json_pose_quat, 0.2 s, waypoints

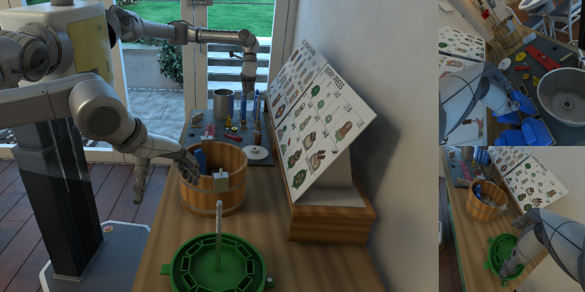R 462 -407 1055, 0 0 -100, 68 73 0, 104, tips 9 -10 133, 25 112 135, 6 113 135, -11 113 131. L 569 464 942, 0 0 -100, -12 99 0, 11, tips 15 -31 134, 16 -68 136, 7 -47 72, -11 -45 63. Base. Camera 653 -925 1463, -12 86 -50, 99 15 2
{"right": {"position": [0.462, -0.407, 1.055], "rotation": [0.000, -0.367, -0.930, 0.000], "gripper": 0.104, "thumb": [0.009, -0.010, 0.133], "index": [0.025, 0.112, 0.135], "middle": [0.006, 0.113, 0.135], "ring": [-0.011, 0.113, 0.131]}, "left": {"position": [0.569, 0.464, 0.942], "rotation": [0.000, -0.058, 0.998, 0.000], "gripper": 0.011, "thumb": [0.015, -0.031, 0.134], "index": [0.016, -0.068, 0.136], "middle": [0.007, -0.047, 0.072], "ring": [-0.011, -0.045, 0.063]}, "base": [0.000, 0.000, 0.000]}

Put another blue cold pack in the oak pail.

{"right": {"middle": [0.007, 0.113, 0.135]}, "left": {"position": [0.568, 0.454, 0.957], "rotation": [0.000, -0.071, 0.997, 0.000], "gripper": 0.000, "thumb": [0.016, -0.043, 0.131], "index": [0.018, -0.056, 0.133], "middle": [0.007, -0.047, 0.069], "ring": [-0.011, -0.045, 0.061]}}
